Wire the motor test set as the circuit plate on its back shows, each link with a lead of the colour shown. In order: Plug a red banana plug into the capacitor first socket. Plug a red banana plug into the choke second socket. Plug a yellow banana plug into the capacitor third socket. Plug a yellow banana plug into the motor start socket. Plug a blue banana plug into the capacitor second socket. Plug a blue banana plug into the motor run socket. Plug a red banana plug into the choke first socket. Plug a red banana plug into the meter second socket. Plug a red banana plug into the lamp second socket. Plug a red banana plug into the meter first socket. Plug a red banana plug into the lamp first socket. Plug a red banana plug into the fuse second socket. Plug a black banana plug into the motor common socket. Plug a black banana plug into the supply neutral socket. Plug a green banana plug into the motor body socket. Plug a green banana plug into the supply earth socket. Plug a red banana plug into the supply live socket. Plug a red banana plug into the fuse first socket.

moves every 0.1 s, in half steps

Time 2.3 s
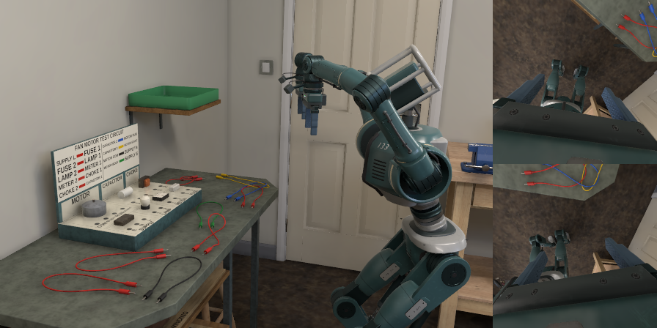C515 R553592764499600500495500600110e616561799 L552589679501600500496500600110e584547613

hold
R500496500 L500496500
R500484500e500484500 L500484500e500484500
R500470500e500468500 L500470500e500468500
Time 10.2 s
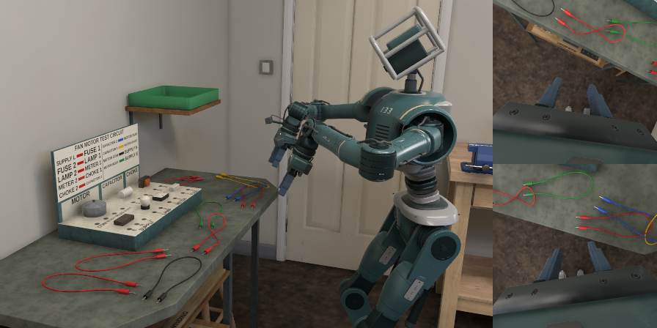C515 R523629719458591493482500598050e571592792 L526629635458591504510500600050e580583564

R500494500 L500496500
R500482500e500480502 L500482500e502478500
R500466500e500462502 L500466500e502460500
R500456500e500454500 L500456500e502454500
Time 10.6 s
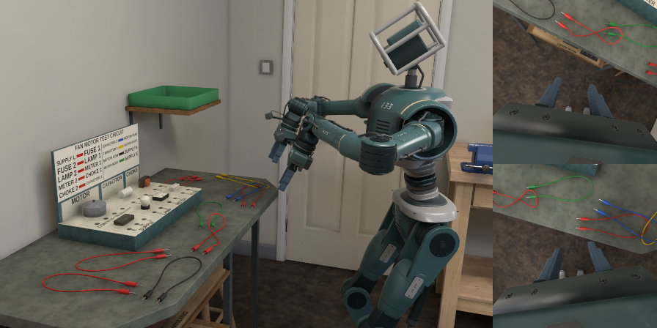C515 R523623719458590493482500598050e571588793 L526624635458591504510500600050e580579564

R500460500e500458500 L500460500e502458500
R500470500e500468500 L500470500e500466500
Re500484498 L500486500
hold
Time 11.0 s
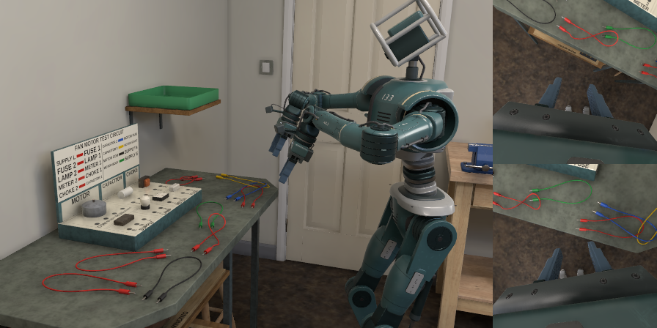C515 R523619719458591493482499598050e571582793 L526619635458591504510500600050e580572564

hold
hold
B500499500
B501496499
B503491498
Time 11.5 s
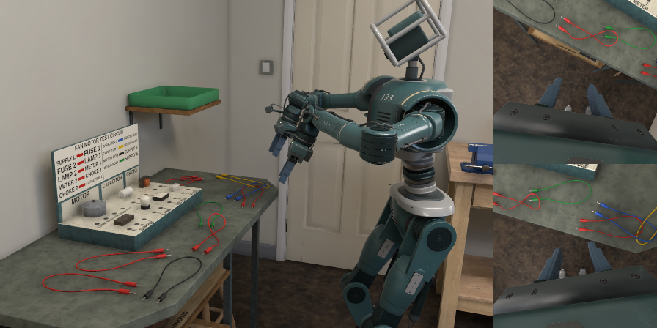C515 R523618720458591493482499598050e571582793 L526619636458591504510500599050e580572565

B505487498
B506483497
B507479496
B507475495
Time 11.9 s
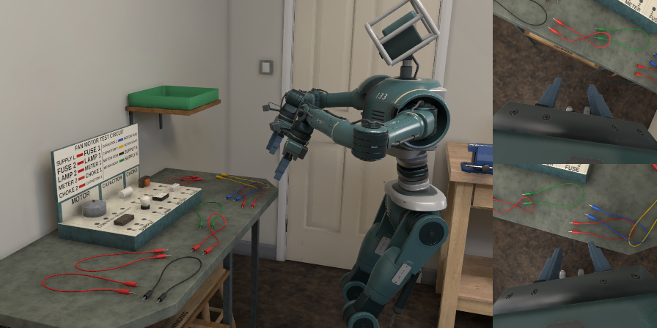C515 R520618729458591494483499599050e569582800 L523619645458591505511500599050e576572572

B508472495
B510469495
B511467494
B512464493
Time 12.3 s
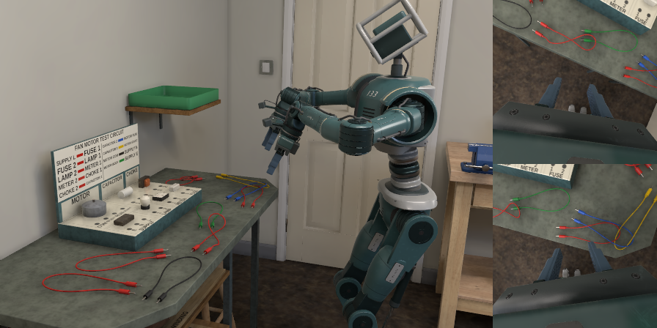C515 R516619744458591494485499599050e567582814 L517619660458591505513500599050e570572586

B512463493
B512461493
B512461493
B512460493
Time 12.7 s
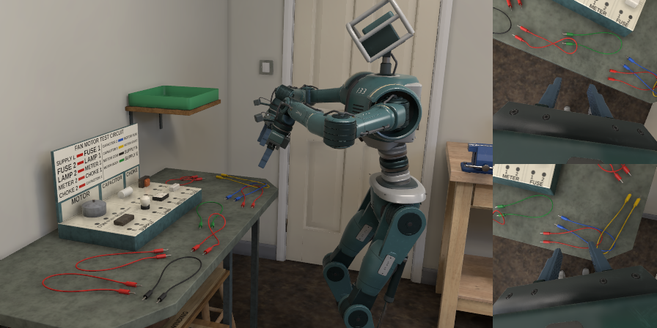C515 R512619763458591495487499599050e564582831 L511619679458591506515500599050e562572603

B512460493
B512461493
B512463493
L500500498 B512465494
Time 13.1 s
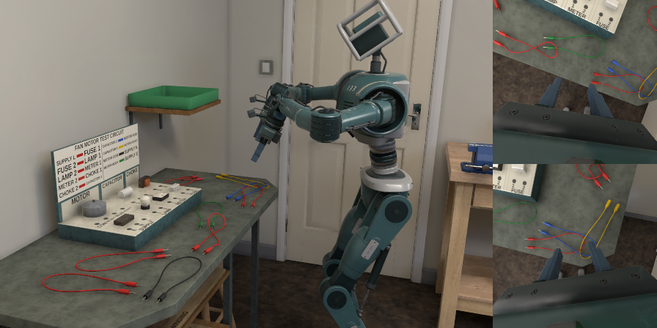C515 R508619782458591496489499599050e562582849 L505619697458591507517500599050e555572621

B511467494
B509470494
B508472495
B508476496
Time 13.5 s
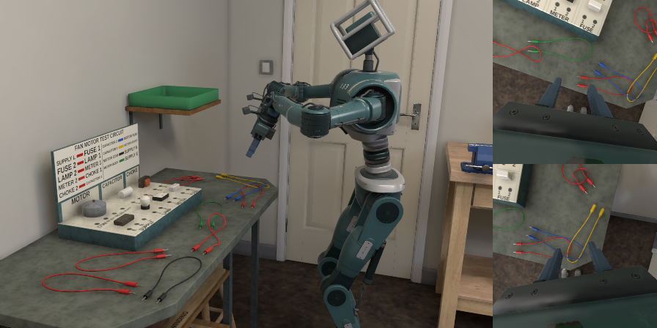C515 R505619796458591496491500600050e560582864 L501619712459591507518500598050e549572636

B507479496
B505483497
B504487498
B503492498
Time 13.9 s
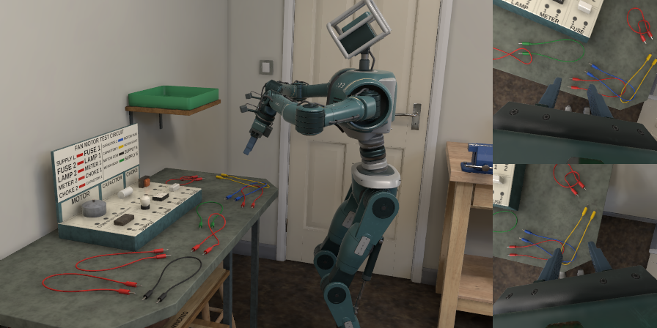C515 R504619804458591497491500600050e559582872 L499618720459591508519500598050e546572644

hold
hold
hold
hold
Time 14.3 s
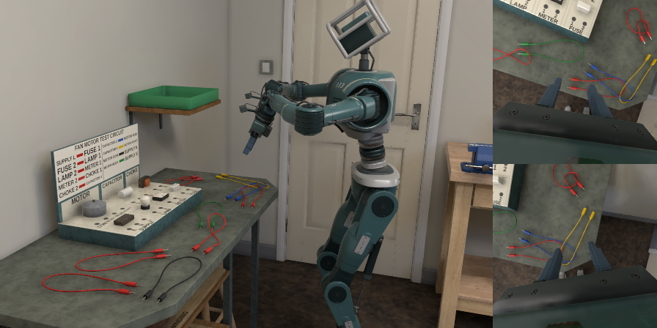C515 R504618804458591497492500600050e559582873 L499619720459591508519500598050e546572645

hold
L498504502494504499500
L499510504485512497500
L498518511472522494500
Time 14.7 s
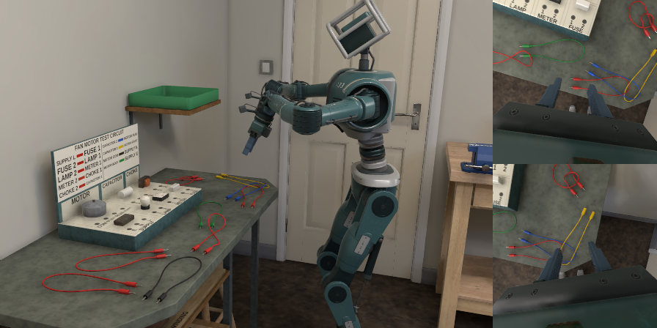C515 R504619804458591497492499600050e559582873 L499620721460592504525507597050e544572646

L497526513459532491500
L495530515452538486500
L495532515449542485500
L498532517451542480500
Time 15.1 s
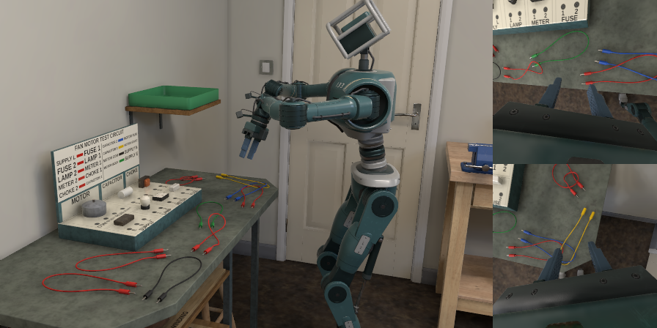C515 R504619804458591497492499600050e559582873 L498626724467593482552534578050e535571659

L498534517450542476500
L495536515451542474500
L495536515453542473500e469498583
L497538515454540469500e473494584
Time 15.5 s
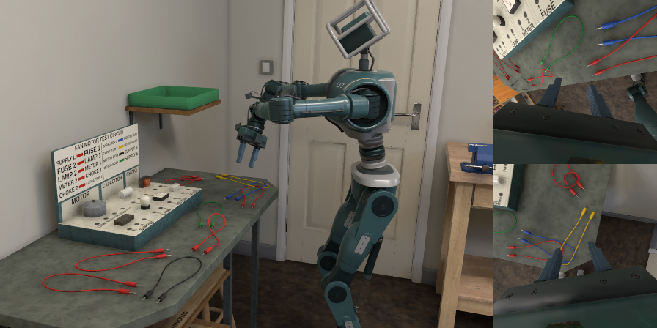C515 R504618804458591497492499600050e559582873 L497634727476588458579543544050e527571676

L497540515455538465500e477488589
L497542513457536462500e483496592
L496544511459536464500e490506592
L498552511463532463500e496518591
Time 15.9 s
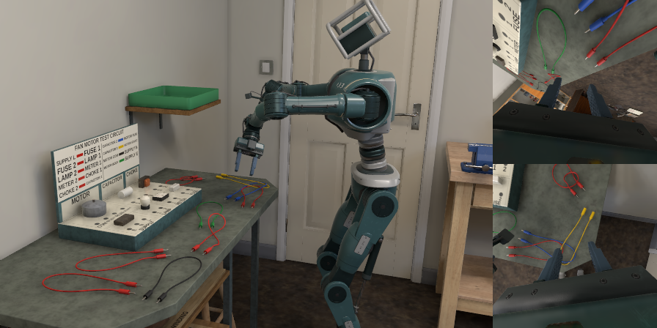C515 R504618804458591497492499600050e559582873 L497643730484577438596527509050e523570695

L498554509467528462500e502532582
L497560505472524465500e507546568
L498558502477520470500
L500544500484514481500
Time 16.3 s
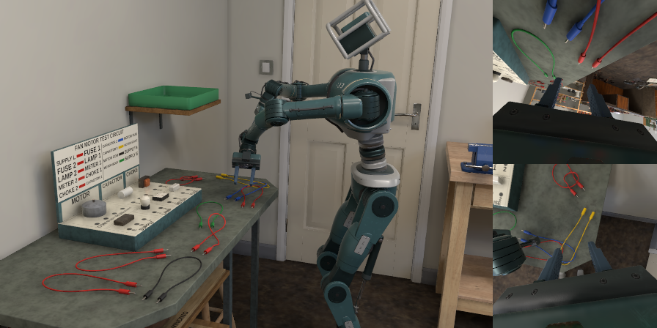C515 R504618804458591497492499600050e559582873 L496655731490566426599503490050e525579710

L500528500492508490500
L500514500497504497500
hold
L500500500500500500500
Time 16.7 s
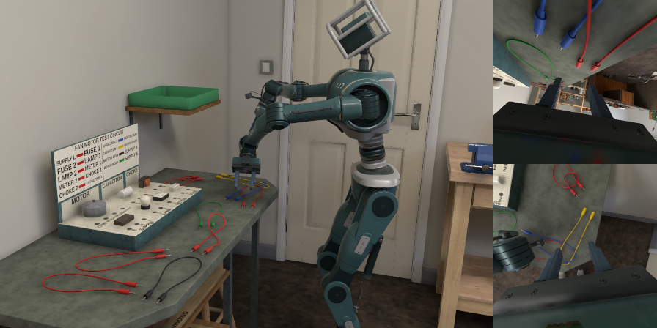C515 R504619804458591497492500600050e559582873 L496658731490564424599500487050e526582713

hold
hold
L501506496500500500472
L499516488
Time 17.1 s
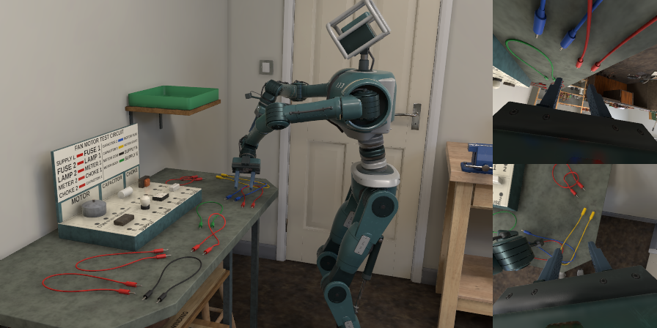C515 R504619804458591497492500600050e559582873 L496659730490564424599500487043e526582713

L500530480
L500540473500498500500
L501546475
L500546482
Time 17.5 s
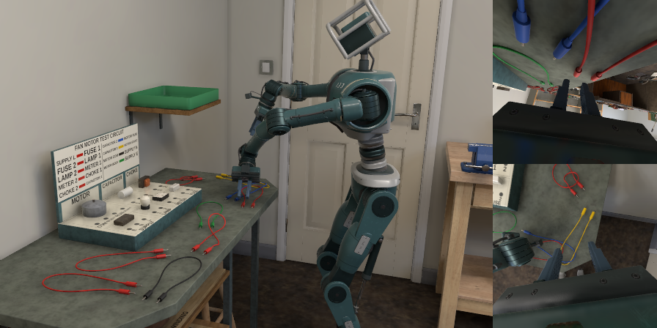C515 R504619804458591497492500600050e559582873 L496667725491564424599500488022e526587711

L500540490
L501530496
L500518500
L500510502
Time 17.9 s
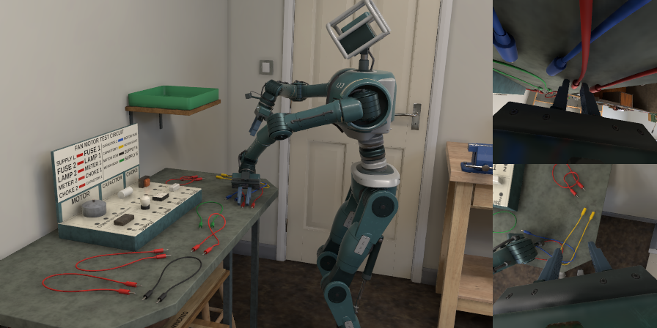C515 R504619804458591497492500600050e559582873 L497672724491564424599500488022e528592712

hold
hold
R500500500500500500540
R500500500 L500502500502500500478
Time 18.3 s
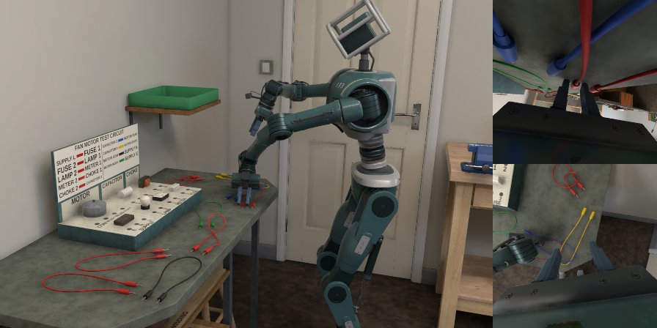C515 R504618804458590497492500600058e559582873 L497672724491564424599500488022e528592712

hold
L496502501
hold
L498500500
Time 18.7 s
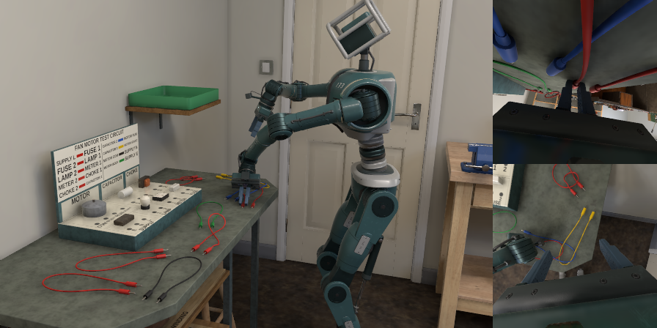C515 R504618804458590497492500600090e559582873 L497672724492564424599499489011e528592712

R498502498 L498492500501500504500
R497504497500498500500 L498478500503500505500e492474490
R499506496 L498450502504498507500e487454480
R501504496 L499428504506496509500e484442473
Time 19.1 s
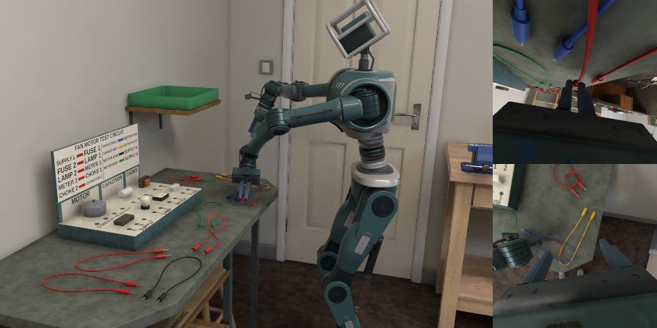C515 R503619804458591496491500600090e559582873 L496665725489566425599504489011e526587710

R501504496500498502500 L497414507506496511500e485436470
R499504496 L496404509507496513500e488430474
R498504498498498500500 L497396515507494513500
R500506498498498500500 L496390517506494511500
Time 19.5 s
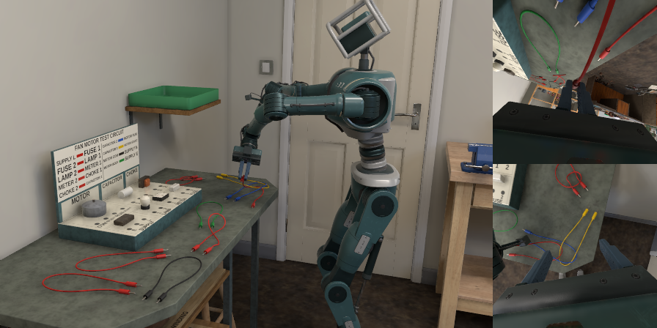C515 R503620803457590495489500599090e559582872 L495645727485569429599514493011e524572704

R500506498 L494390520506494511500e503416493
R499506494500498500500 L494388520507494513500e508402508
R498508492500496500500 L495388522507494513500e514404509
R498510490498494502500 L494388520507494513500e521406510
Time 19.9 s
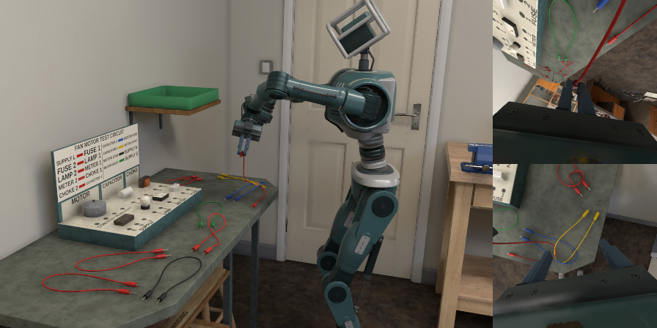C515 R503622802457590494487500599090e558583872 L494621732482571432597523498011e525553704

R498512490498494502500 L494388520509492512500e526410508
R498514490498494502500 L494388520509492514500e532412507
R497514488498494502500 L495388522512492516500e536418506
R497514488498494502500 L493386522512492518500e537428500
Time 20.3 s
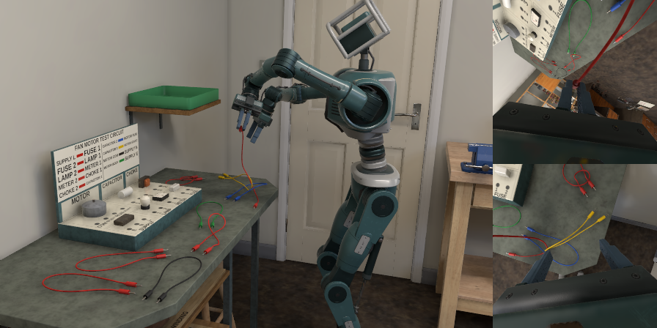C515 R502625799455589491483501598090e558585872 L493597736478574436594533506011e532535705

R497514488498494502500 L493388522515492519500e541430499
R498512490500496502500 L492390520517492521500e545432500
R498512490500494502500 L493388522520490524500e543440499
R497514488499494504500 L493386522522490524500e538452494
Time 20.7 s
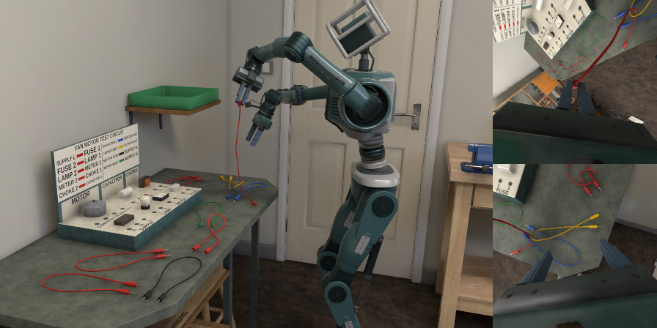C515 R502627797454588489479501598090e558586871 L491574741469577445587547517011e540521705

R497514486499494504500 L493388522524490525500e535458492
R499518486498494502500 L493386522524490527500e536462494
R497516488498494502500 L493388522526488527500e533466499
R495516489498494502500 L491386523529488528500e533470501
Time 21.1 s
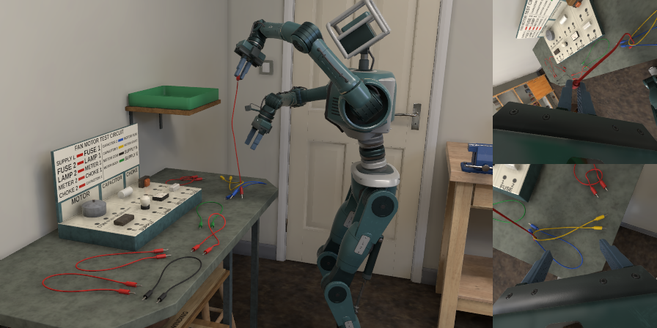C515 R501631794453587486474501597090e558588870 L489550745459580457575557534011e548513704

R495516487499494504500 L491388525533488528500e531472503
R497516486499492504500 L491386525533488528500e530476508
R497516488498492502500 L491386525535486527500e530478514
R497516488498494502500 L493392524533488528500e527482519
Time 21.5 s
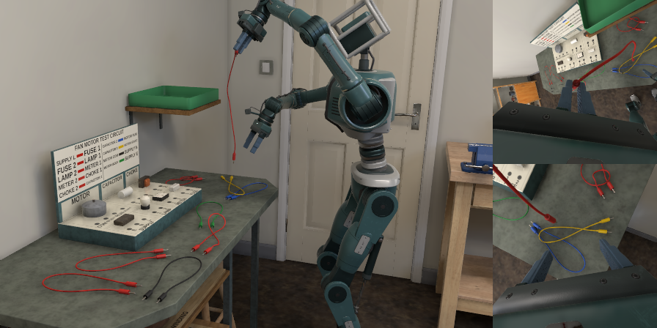C515 R500634792452586483470502595090e558590870 L487526751446580472559559555011e554508706

R497516486499494504500 L493404522532488526500e523486520
R497516486499494504500 L492422520529490520500e517490521
R497514488498494502500 L492456520521494514500
R497512488498494502500 L494490520514496509500
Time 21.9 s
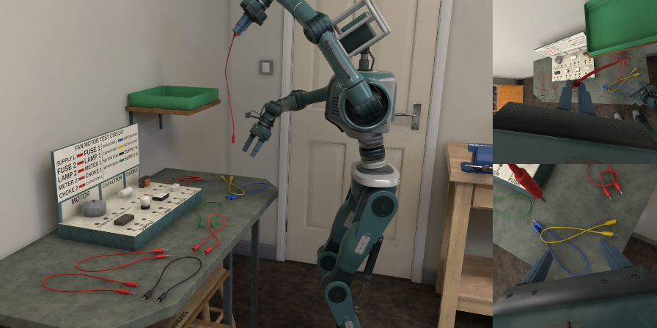C515 R500637789450585480465502594090e558592869 L486513755438576482548555569011e558506710

R496514491500494502500 L495522515508498507500
R498514490501494504500 L495542513
R497514488 L497554513
R497512488498496502500 L497556515
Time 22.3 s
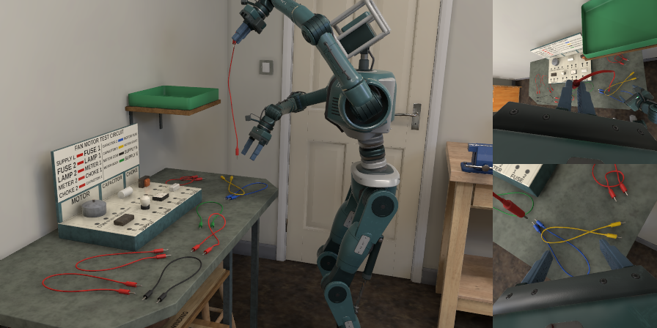C515 R499640787449584479462501593090e557594868 L485521758436575484546554570011e556506707

R498512490498494502500 L497556515
R498512490499494504500 L497556513
R498512490499494504500 L497556513
R497512488 L497556513
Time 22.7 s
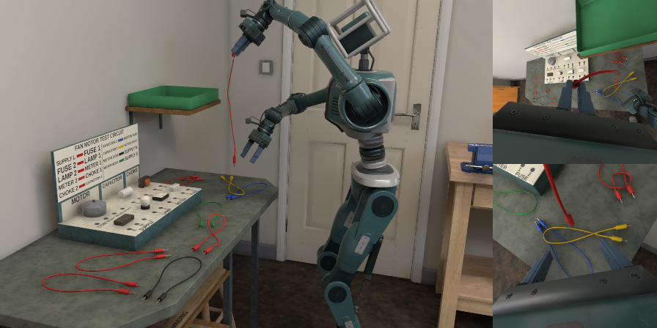C515 R499642784448582476458501591090e557595867 L485533761436575484546554570011e553509704

R498510492500496502500 L497556513
R499506496 L497554513
R500504498 L497552513
R497504497 L498550511e492508502
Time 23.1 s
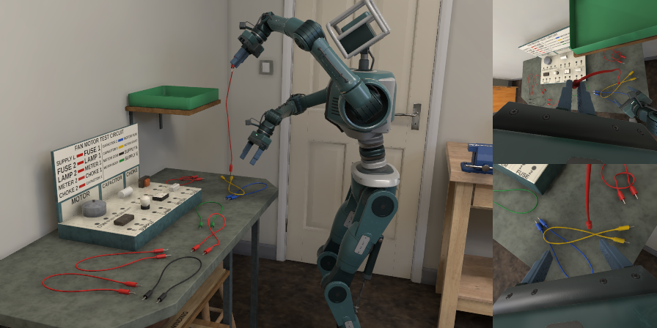C515 R498644784448582475457500590090e557596866 L484544764436575484546554570011e549511704

R499504496498498500500 L499548506
R499504496 L500544502
R500504498500498502500 L500540500
R499504496 L500536500
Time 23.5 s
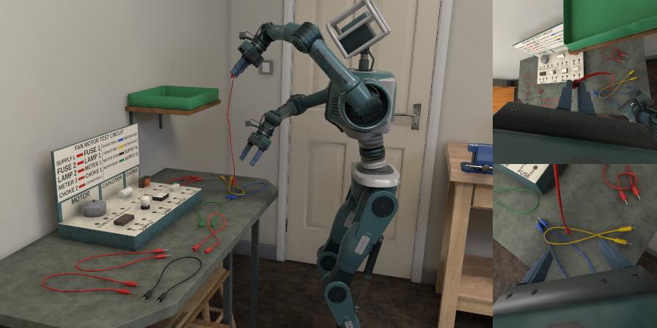C515 R498645783448581474456500590090e557597866 L484554764436575484546554570011e548513703

R499504496 L500528500
R500502498500498500500 L500516500
R500502498 L500508500
hold
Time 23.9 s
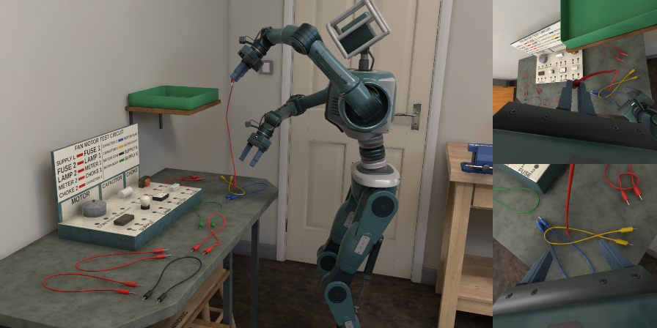C515 R498645782448581474455500589090e557597866 L484557764436575484546554570011e547514703

R500500500
hold
R500502500498502500460
R499508496498504500500
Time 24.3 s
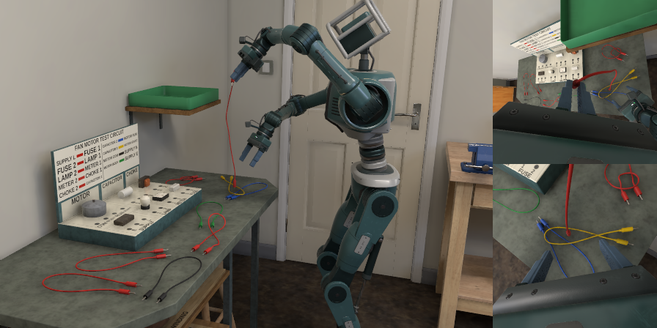C515 R498646782448581474455500590084e557598866 L484557764436575484546554570011e547514703

R498518490496508501500
R494534483494516499500
R491548477492522500500
R490558472489524498500
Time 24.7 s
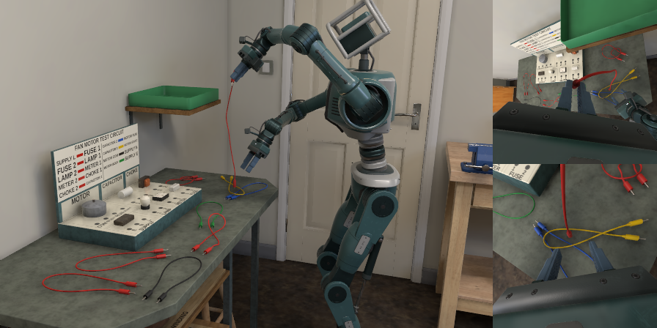C515 R496653778445580476467505594050e557603861 L484557764436575484546554570011e547514703

R487560470487526499500e498544462
R484550475488522501500e496534464
R483540479492516502484
R478526484496510501500
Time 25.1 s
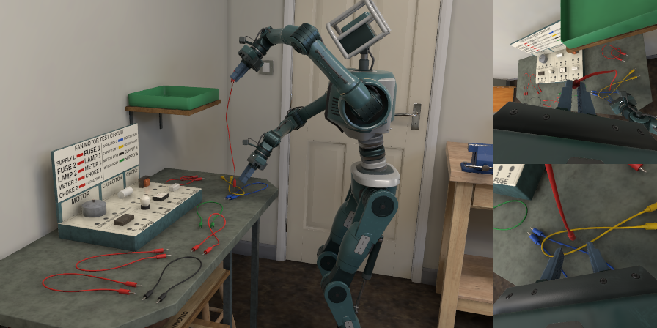C515 R493664773442578479481512597040e556611854 L484557764436575484546554570011e547514703

R475516489498506500500
R474508493
R476506495
R481504496
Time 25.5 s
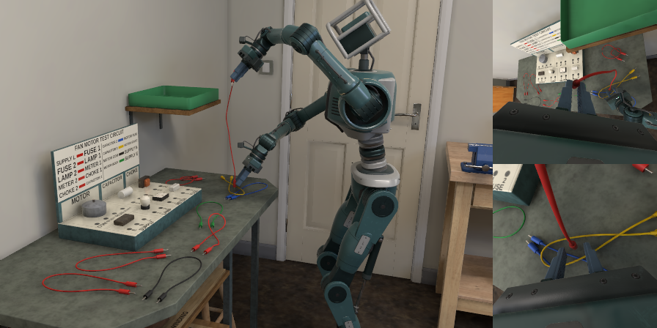C515 R488665772441578479483513598034e554613850 L484557764436575484546554570011e547514703

R489502498
R496500499
hold
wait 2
R500500500500500500466
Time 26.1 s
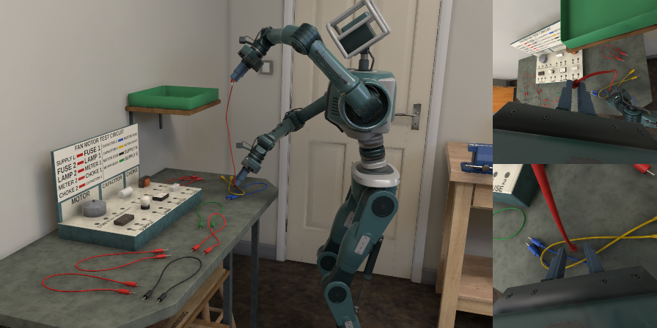C515 R487666772441578479482513598034e554613849 L484557764436575484546554570011e547514703

hold
hold
hold
hold
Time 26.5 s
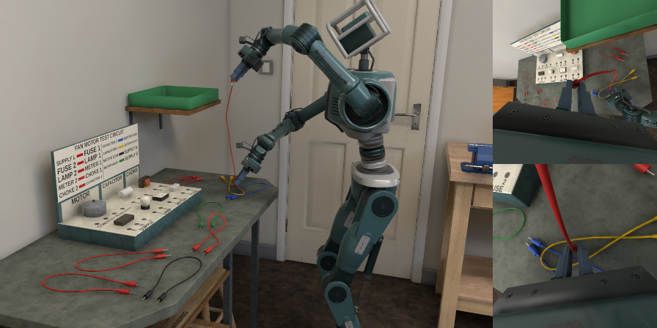C515 R487666772441578479482513598011e554613849 L484557764436575484546554570011e547514703

hold
R501494504 L499496494502498500500
R502484510 L501488485504498501500
R505468521 L504482464508496500500e512488461
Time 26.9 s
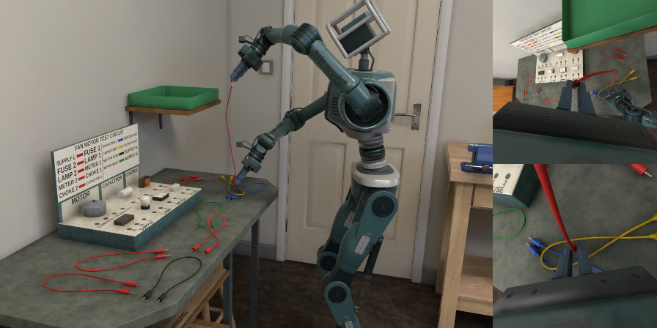C515 R487664773441578479482513598011e554612850 L484556763436576484546553571011e547514701

R509450539502502500500 L509480439513494501500e518486433
R514438554503504497500 L513488419517492502500e519492408
R516434562 L515506411521490502500e518504396
R517438568504502499500 L516530417525490501500e516516398
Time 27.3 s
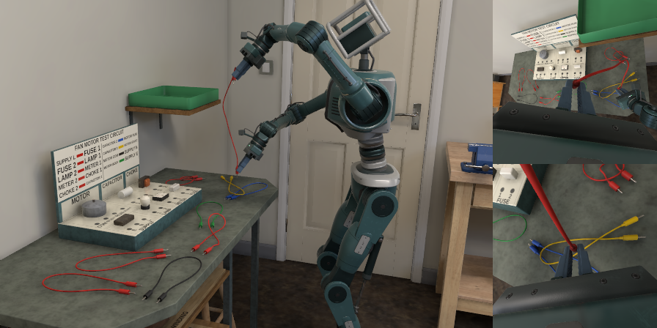C515 R490652783442579481484511598011e556605860 L486554748436576490541545580011e550512684

R516440574506502499500 L517552427525488501500
R516442574506504499500 L518572443525488501500
R519444576504504499500 L519588457524488499500
R519446578503504497500 L519596475524488499500e496536452
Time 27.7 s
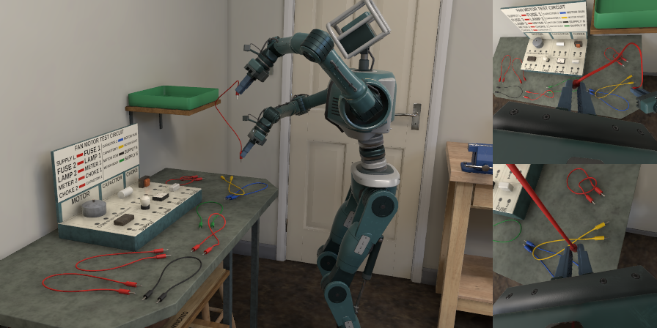C515 R494640798441580485486508599011e563596872 L490568735436577499533529590011e552519666

R519448578503504497500 L518600490522488499500e490532472
R519450578504502499500 L518600506520490500500e479532490
R520452582506502499500 L516604519518492498500e468534505
R520456582506504499500 L517602529516494499500e459534519
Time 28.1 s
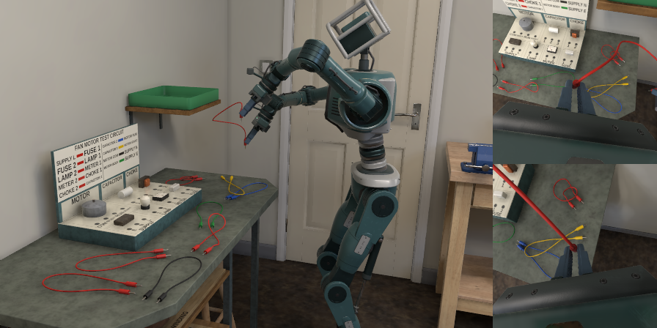C515 R498629815442581489488505599011e574587882 L494589735436577505526515595011e548526662

R519458586504504499500 L516604535516492499500e451540529
R521462585504504499500 L516600537516492499500e450546534
R521466584504504499500 L514596538514494499500e452550535
R517472568504502499500 L513578530512496499500e461546529
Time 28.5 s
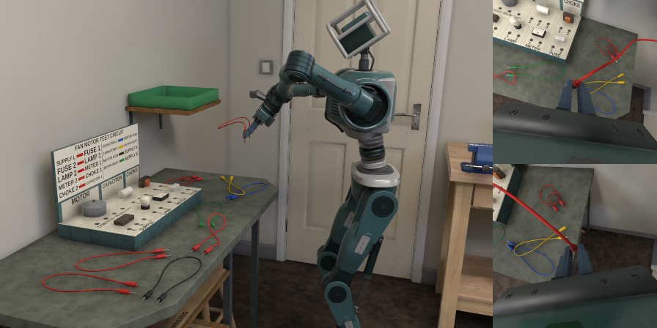C515 R503621833442582493491502600011e588578888 L497610743437577510521504598011e538535669

R510480547504502499500 L508554519510496498500e475534518
R506490525 L504530509
hold
hold
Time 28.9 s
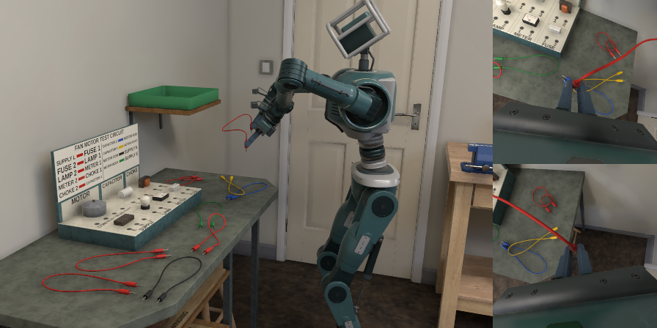C515 R504618839443582495492500600011e594575890 L499618745437577513520500598011e534540672

L500498500
hold
R500500500
hold
B500501500
